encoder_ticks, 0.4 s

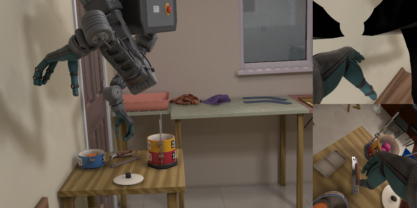R joints 42 42 -108 98 50 -65 -140, 255 -212 137, 30 20 -93, -77 -52 -36, 18, tips 15 30 124, 21 64 125, 4 63 125, -13 63 121. L joints -25 -5 111 122 90 -113 -64, 2 541 507, 27 -1 -96, -96 0 -27, 96, tips 15 12 123, 21 -106 124, 4 -106 125, -12 -107 122. Torso joints 712. Base. Camera -773 1516 671, 42 -89 -19, -90 -42 -6
2525,2529,823,3162,2614,1308,455,18,15,30,124,21,64,125,4,63,125,-13,63,121,1762,1996,3308,3436,3072,760,1316,96,15,12,123,21,-106,124,4,-106,125,-12,-107,122,712,0,0,2048

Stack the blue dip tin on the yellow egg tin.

2538,2401,856,2952,2704,1320,320,18,15,30,124,22,64,125,4,63,125,-13,64,121,1761,1996,3308,3436,3072,760,1316,96,15,12,123,21,-106,124,4,-106,125,-12,-107,122,712,0,0,2048
